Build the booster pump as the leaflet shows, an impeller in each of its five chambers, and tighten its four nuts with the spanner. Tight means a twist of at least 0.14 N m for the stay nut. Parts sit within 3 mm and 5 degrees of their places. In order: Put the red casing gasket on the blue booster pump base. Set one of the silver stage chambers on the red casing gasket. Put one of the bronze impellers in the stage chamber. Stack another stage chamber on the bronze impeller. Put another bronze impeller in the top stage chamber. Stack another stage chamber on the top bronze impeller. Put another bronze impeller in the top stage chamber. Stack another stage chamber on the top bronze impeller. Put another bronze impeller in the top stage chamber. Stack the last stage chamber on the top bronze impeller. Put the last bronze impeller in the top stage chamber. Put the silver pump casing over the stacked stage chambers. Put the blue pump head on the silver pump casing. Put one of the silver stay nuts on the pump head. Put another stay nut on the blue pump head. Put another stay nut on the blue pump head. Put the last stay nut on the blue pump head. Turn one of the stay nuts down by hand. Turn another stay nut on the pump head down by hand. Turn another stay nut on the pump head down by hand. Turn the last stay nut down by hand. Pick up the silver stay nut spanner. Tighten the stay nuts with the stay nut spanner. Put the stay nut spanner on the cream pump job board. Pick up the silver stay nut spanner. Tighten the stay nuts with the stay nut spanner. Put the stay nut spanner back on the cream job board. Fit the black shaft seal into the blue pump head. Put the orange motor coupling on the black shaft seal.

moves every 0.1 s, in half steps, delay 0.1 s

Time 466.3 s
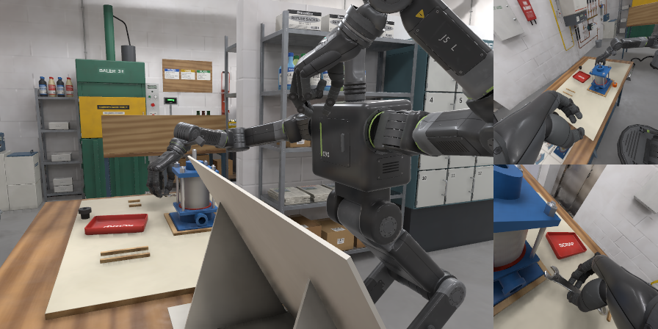C509 R434570528498600490427492432010t515533625i524558625m506558625r490543555l478542550e494534615 L532502415510593536596500474014t515468625i524438625m506439625r490460566l479461559e608509387

R501478502
R501472502
R503460501
R503448501
R504430501503498501500
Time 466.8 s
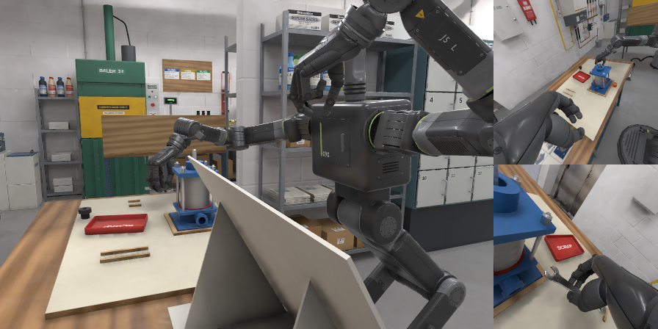C509 R434565528498600490427492432010t515533625i524558625m506558625r490543555l478542550e493533615 L532502415510593536596500474014t515468625i524438625m506439625r490460566l479461559e608509387

R511414500
R525404500505496502500
R542406500508494504500
R563414499508492506500
R577428500510492505500e501460508
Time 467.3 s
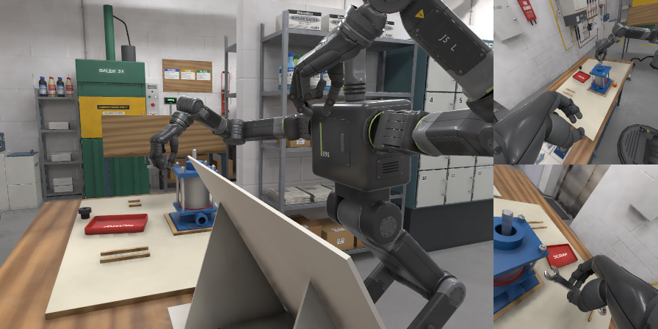C509 R438545527497600493429493430010t515533625i524558625m506558625r490543555l478542550e491525613 L532502415510593536596500474014t515468625i524438625m506439625r490460566l479461559e608509387

R583454500510494503500
R581478501507496502500
R560510502505496502500
R534530501
R513536502502498499500
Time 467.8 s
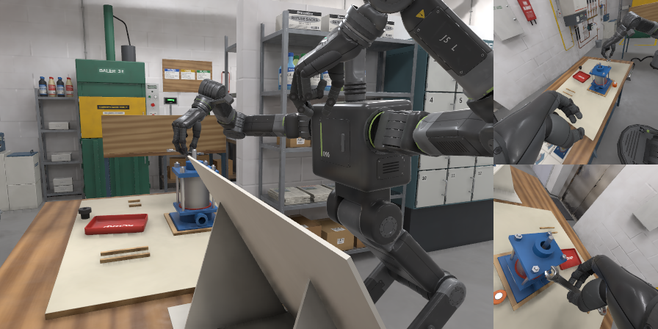C509 R456536527493600500432495426010t515533625i524558625m506558625r490543555l478542550e492520616 L532502415510593536596500474014t515468625i524438625m506439625r490460566l479461559e608509387

R503528501
R501514502
R501504502
hold
hold
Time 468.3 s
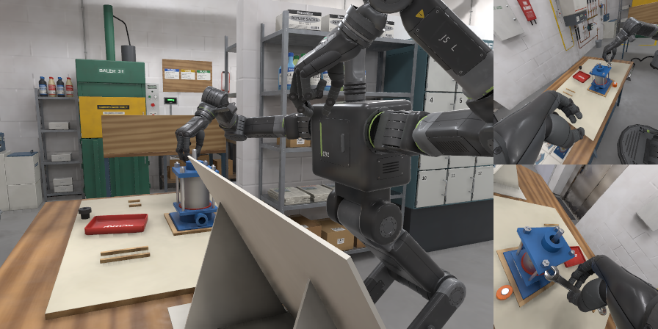C509 R457542527493600500433496426010t515533625i524558625m506558625r490543555l478542550e493522617 L532502415510593536596500474014t515468625i524438625m506439625r490460566l479461559e608509387

R501498497502500499500
R501498496504502499500
R501498496504502499500
hold
hold
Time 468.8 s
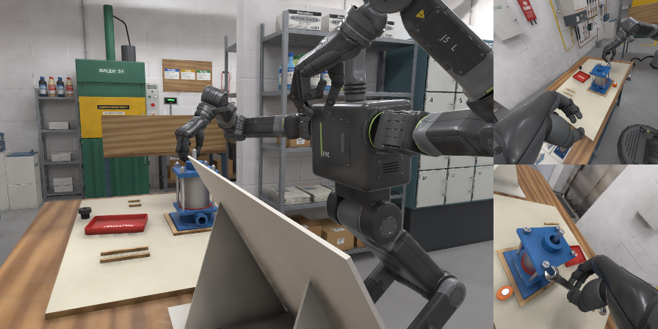C509 R457542527494600503432498426010t515533625i524558625m506558625r490543555l478542550e492522616 L532502415510593536596500474014t515468625i524438625m506439625r490460566l479461559e608509387

hold
R503498501
R504498499
R505498496
R505498496502500499500
R506498498
R504498499
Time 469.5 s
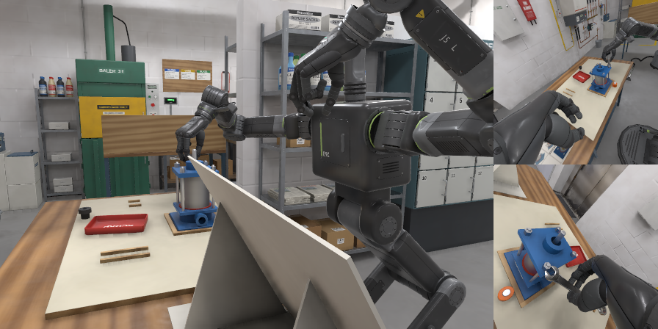C509 R458542526494600503432498426010t515533625i524558625m506558625r490543555l478542550e491522615 L532502415510593536596500474014t515468625i524438625m506439625r490460566l479461559e608509387

R503498497
hold
R502498499
hold
hold
R504498499
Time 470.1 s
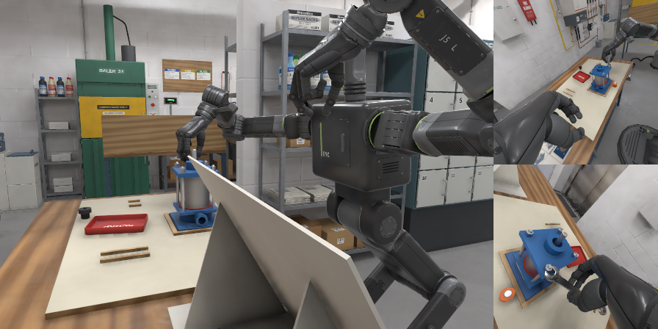C509 R458542525494600503432499426010t515533625i524558625m506558625r490543555l478542550e491522614 L532502415510593536596500474014t515468625i524438625m506439625r490460566l479461559e608509387

R505498496
R507498495
R505498496
R505498496
R505498496500502500500
